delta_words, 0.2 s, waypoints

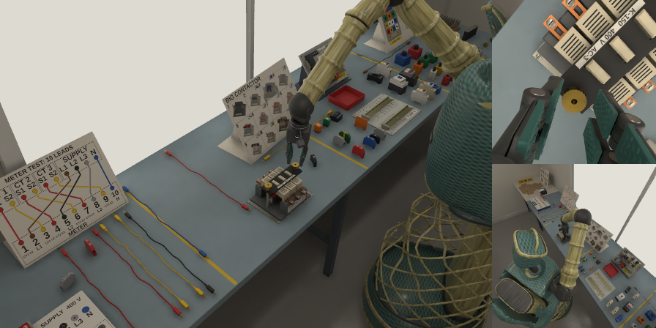R 184 1133 1297, -1 100 0, -96 -1 28, 33. Base. Camera 1298, 0 67 74, 100 0 0

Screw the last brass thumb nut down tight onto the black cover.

R left 14 up 74 near 25 tipaway 0 open 66 B500500500
